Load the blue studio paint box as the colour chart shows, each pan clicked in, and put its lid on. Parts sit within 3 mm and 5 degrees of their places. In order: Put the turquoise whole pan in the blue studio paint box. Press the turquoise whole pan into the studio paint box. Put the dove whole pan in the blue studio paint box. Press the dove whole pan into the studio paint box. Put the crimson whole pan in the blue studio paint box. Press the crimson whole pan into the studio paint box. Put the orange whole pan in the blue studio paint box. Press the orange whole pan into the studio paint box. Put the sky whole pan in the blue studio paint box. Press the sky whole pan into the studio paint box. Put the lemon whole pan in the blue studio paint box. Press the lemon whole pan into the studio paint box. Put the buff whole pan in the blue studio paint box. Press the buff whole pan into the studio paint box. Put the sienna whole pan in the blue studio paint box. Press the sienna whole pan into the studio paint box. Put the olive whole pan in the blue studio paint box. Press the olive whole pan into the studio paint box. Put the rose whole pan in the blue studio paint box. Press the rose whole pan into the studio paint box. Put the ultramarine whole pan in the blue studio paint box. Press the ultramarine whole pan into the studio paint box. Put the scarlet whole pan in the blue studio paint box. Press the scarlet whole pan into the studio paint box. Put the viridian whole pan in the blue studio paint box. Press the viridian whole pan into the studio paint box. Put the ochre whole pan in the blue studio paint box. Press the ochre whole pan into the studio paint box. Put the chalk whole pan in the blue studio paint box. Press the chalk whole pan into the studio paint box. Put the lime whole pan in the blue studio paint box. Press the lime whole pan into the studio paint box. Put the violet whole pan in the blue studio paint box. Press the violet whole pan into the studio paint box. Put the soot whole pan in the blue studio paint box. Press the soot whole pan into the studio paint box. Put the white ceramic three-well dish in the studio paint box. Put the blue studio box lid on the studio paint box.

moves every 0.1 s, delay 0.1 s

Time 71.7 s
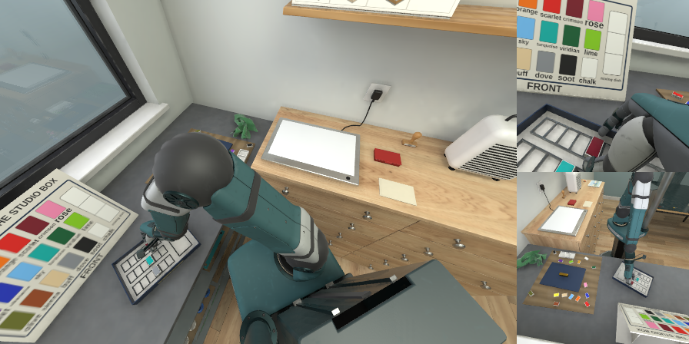C554 R399670290468587463428502569022t515522624i515573626m507544567e480548285

R509496489498497484500m500500505
R504502494i500498500m500500505
R501506498m500500504
R499508500i500499500
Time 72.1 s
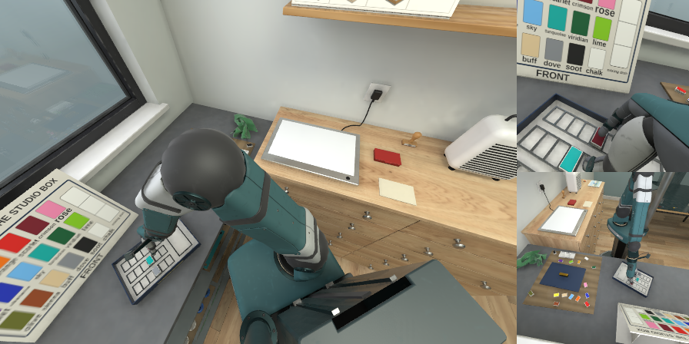C554 R402669286483590461427515567021t515522624i515572625m507544573e483545283

R499508501
R500511500
R500512499
Ri499504501
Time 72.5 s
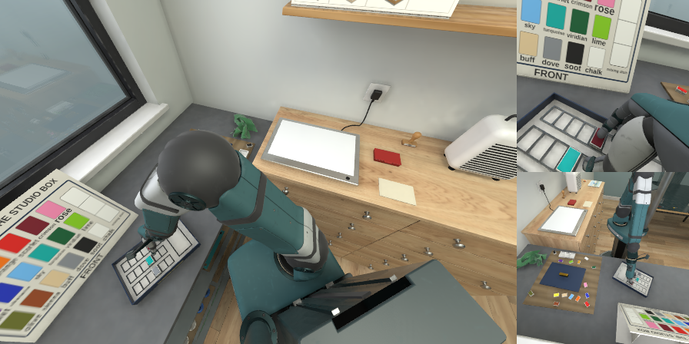C554 R401670287482590461427514567018t515522624i516567624m507544574e482546283

hold
Ri498507502
Ri497509502
R502502498499500497500i497510502
R501490501500500497500i497511502
R499482514502499497500t500497500i497515501
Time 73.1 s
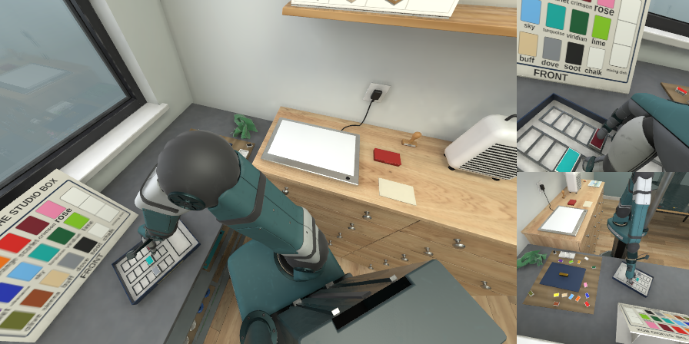C554 R402669288483591461427515567019t515522625i516569625m507544574e483545283

R495481534505499497500i499508500
R493488551508498496500i501500500
R491494561509497495500i502495500
R491497567510496495500
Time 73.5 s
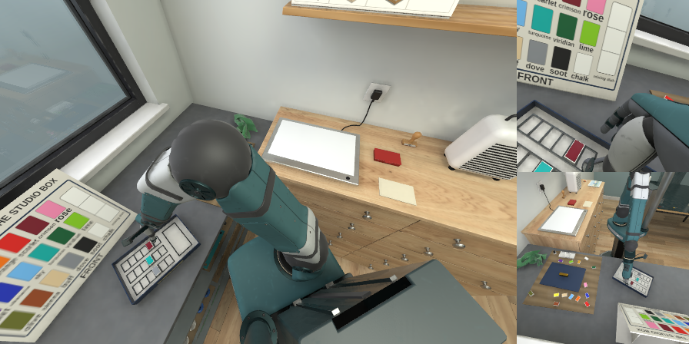C554 R400664299487593467426513566027t515520624i514580626m507544574e485544287

R492499570510496496500i501497499
R492499570510496496500
R493500570510495496500
R493500570511494497500
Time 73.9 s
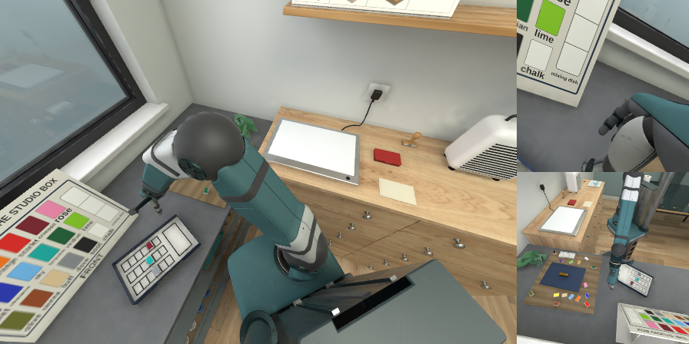C554 R397663326495598479424510564025t515519624i515575625m507544574e482549296

R493500570511494497500
R493500570511494497500
R493500570511494497500
R493501565511493497500
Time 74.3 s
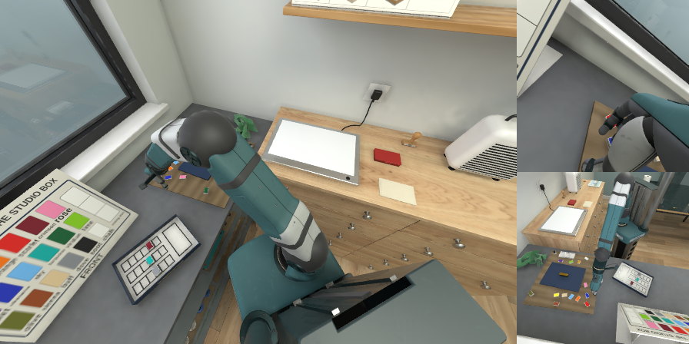C554 R393663358502600495418505557025t515519624i515575625m507544574e477558310

R494501558510494498500
R496504546508495498500
R497508533506496499500
R498509520504498500500
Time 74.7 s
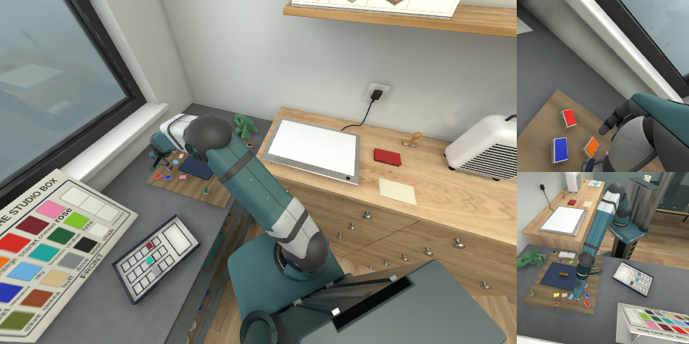C554 R391664380506600507414502551025t515519624i515575625m507544574e474567319

R499505509
R501501503
hold
hold
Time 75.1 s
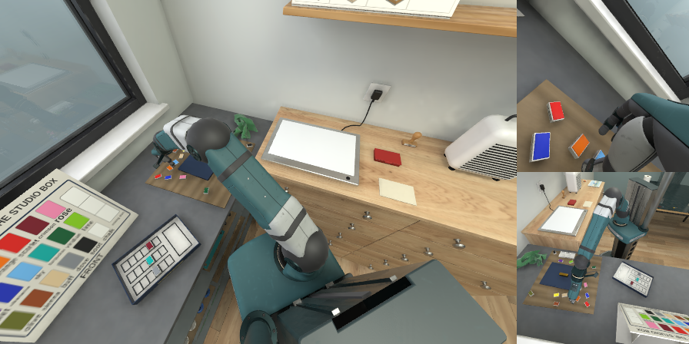C554 R391666384506599510413500550025t515519624i515575625m507544574e474569320

R498506497495508504500
R497513494490516507500
R497517494491514506500
R498516497496507503500t501505500i500496500
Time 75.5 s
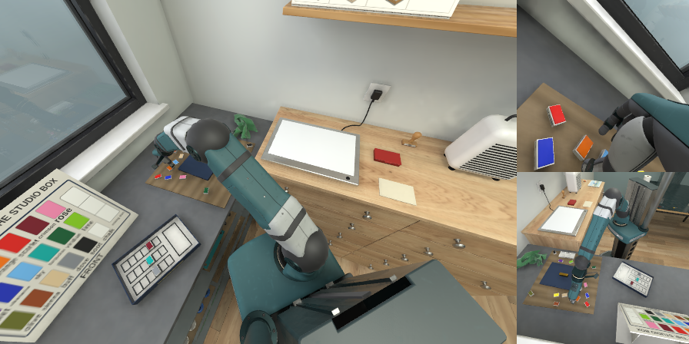C554 R390670382501600501421500561025t515519624i515575625m507544574e473571320

R500510499
Ri500496500
R500500500500500500500t500505500i500496500
Rt500504500i500496500
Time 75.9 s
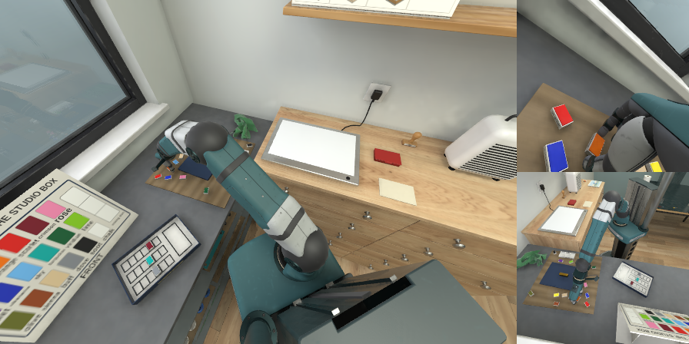C554 R390673382499600499423500563018t515524625i516571625m507544574e472572321

hold
Rt500501500i499500500
Rm500500499
R500500500499502501500
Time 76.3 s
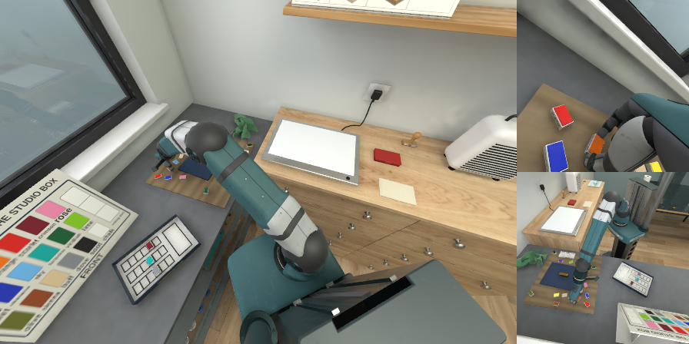C554 R389673382499600499423500563015t515526625i515569625m507544574e472572321

R501500501495510505500t500502500i501498500
R503500502491518509500
R504501502489523513500i500498500
R504502502489524515500
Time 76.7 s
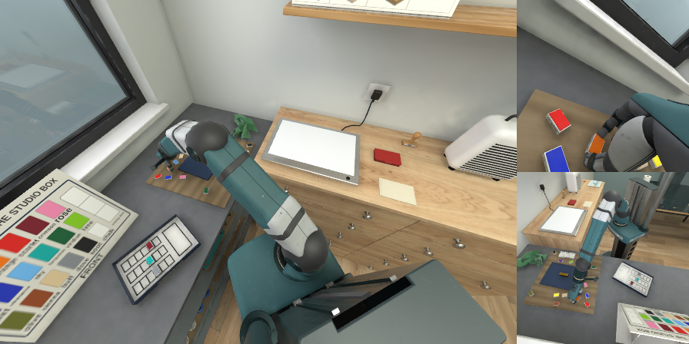C554 R390673382492599493431500573015t515526625i515569625m507544573e473571321

R504502502489524516500t500502499
R504502501490522518500
R504503500492521520500
R505503500493520521500
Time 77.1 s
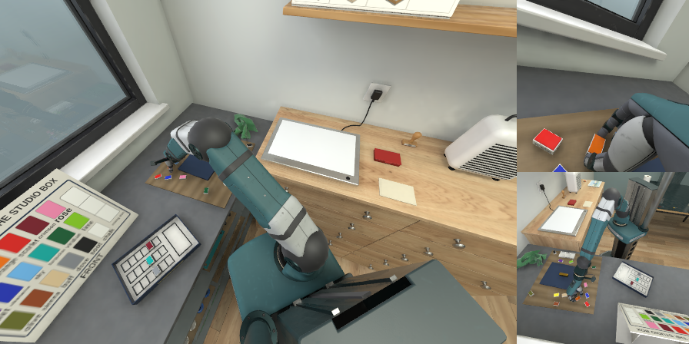C554 R390673382466593485459500591015t515526624i515569626m507544573e474569321

R505504500493518523500
R505504499495515522500
R502503499498507510500
R500501500500498496500
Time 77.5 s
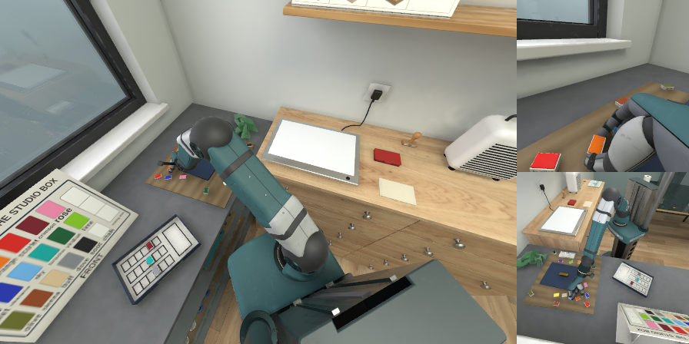C554 R390674382436576490484500599015t515527624i515569626m507544573e475569322

R499500501501495492500
hold
hold
Rt500503499i500497499m500500499
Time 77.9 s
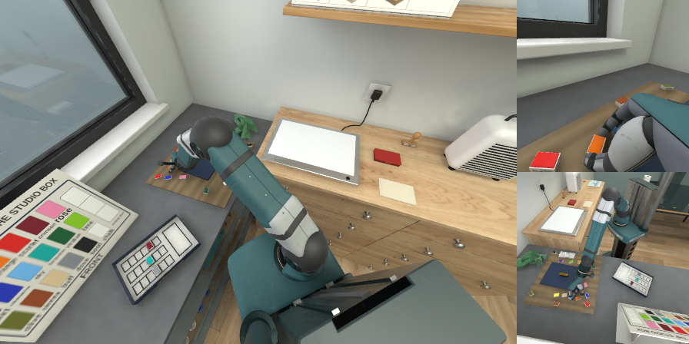C554 R391674382440579489482500598015t516527624i515569626m507544573e475569322

R500500500t500505499i500495499m500500498
R500495500t500506499i501494499m500500497
R500488500t500505499i501495499m500500497
R500482500t500504499i501496499m500500497
R500482500
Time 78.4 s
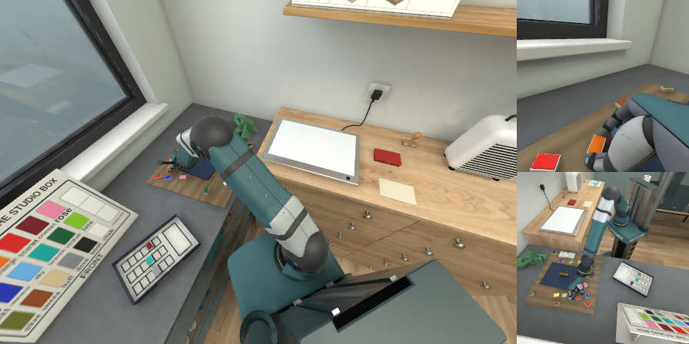C554 R391671382440579489482500598014t515527624i515568625m507544570e476567320

R500489500
hold
hold
Rm500500499
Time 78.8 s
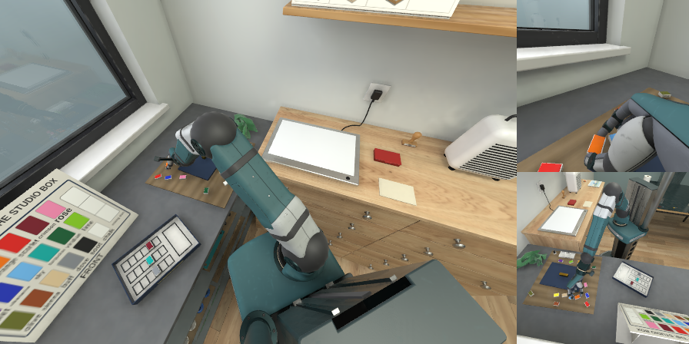C554 R391667382440579489482500598014t515527624i515568625m507544568e477565320

R500499499i500495499
R500495490500499500500
R500490478500497500500t501505499
R500491459500495501500m500500499
R500495444500493501500
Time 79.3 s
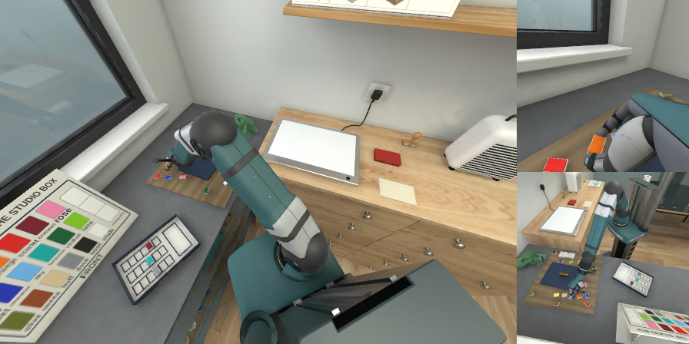C554 R391665378440579488480500598014t516527624i515568625m507544567e478563317

R500499435499491501500
R499499432499491501500t500506499i501494499m500501499
R499500430499490501500
R499500429499489501500m500501498
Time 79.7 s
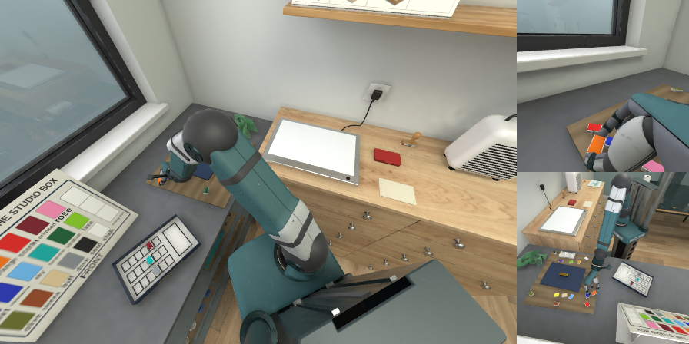C554 R391664354441578481469500595014t516527624i515568625m507544566e479556308

R499500429499489501500
R498500429499488501500
R498500429499488501500
R498501429499487501500
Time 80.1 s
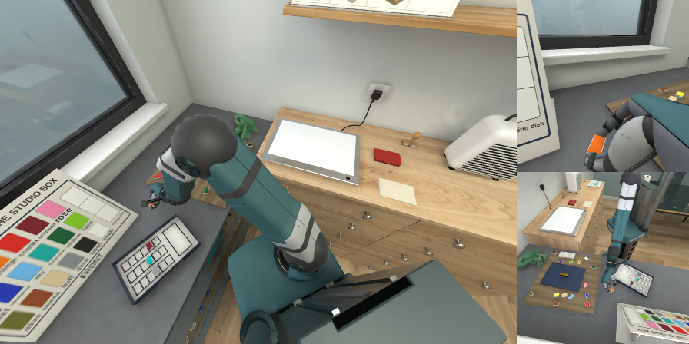C554 R391664326443577472455500589014t516527624i515568625m507545565e479551297

R499500429499487501500
R499501430499487501500
R499503439499489501500
R499505449499490501500
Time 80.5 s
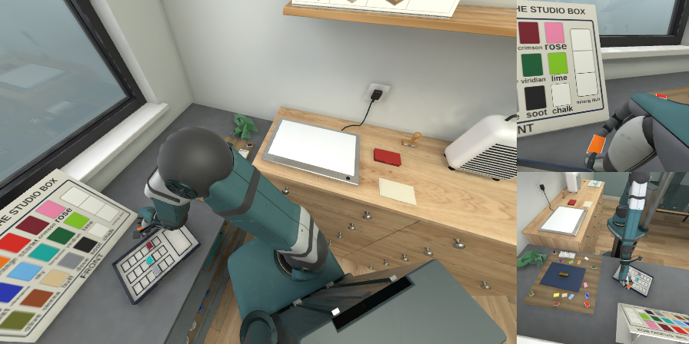C554 R391664298448576462440500580014t516527624i515568625m507545564e479549287

R499511464499493500500
R499515477499496500500
R499512488499498500500
hold
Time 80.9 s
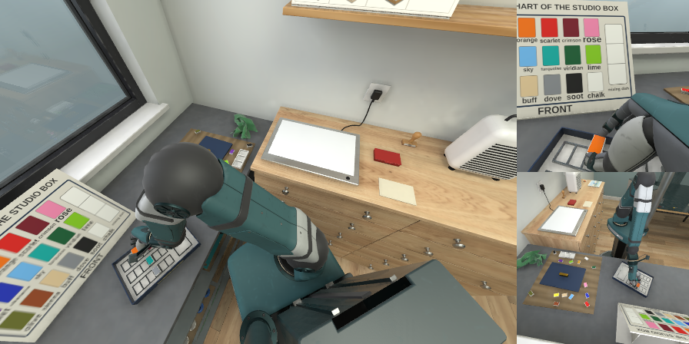C554 R391668283452576456433500574014t516527624i515568625m507545564e475551282

hold
hold
R500504500
R500509500501499500500
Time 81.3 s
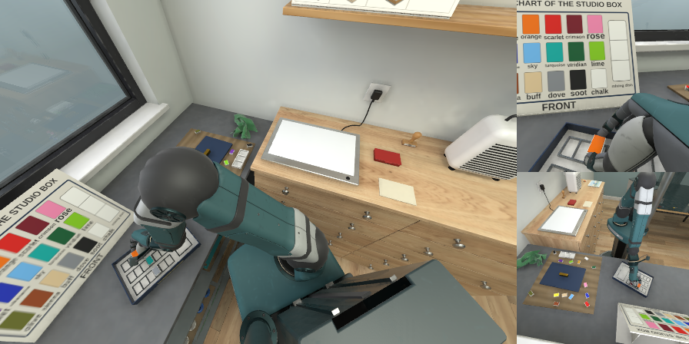C554 R391669282452576455432500573014t516527624i515568625m507545564e474552282

R500510500
R500507500
R500503500
hold
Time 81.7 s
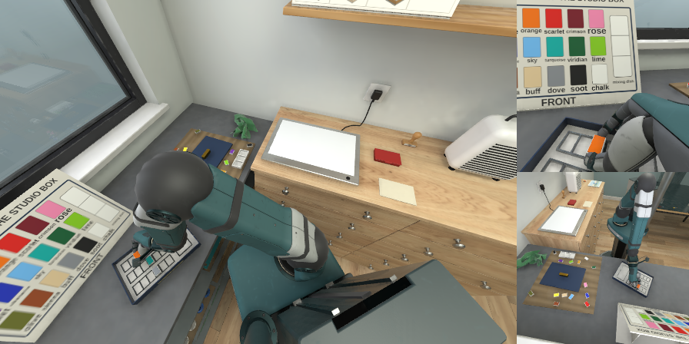C554 R391673282452576456432500573014t516527624i515568625m507545564e472554282

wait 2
Rt500503499i500496499
Rt499500500i500499500
Rt500498500i500502500
Rt500497500i500503500
